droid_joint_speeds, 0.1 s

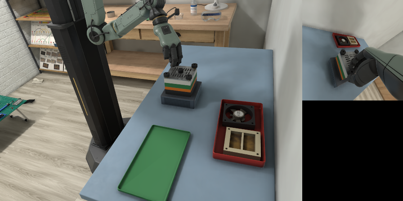R joints -10 -10 131 -28 -95 42, 457 -16 154, -1 0 -100, 76 -65 -1, 18, tips 19 38 148, 31 75 149, 7 74 149, -13 51 67. Torso joints 757. Camera 876 -818 623, -46 66 -60, 86 50 -12

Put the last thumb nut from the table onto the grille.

[0.47, -0.16, 0.14, 0.86, 0.44, -1.34, 0.84, 0.008, -0.019, -0.004, 0.000, 0.000, 0.000, 0.000, 0.000, 0.000, 0.000, 0.000, 0.000, 0.000]
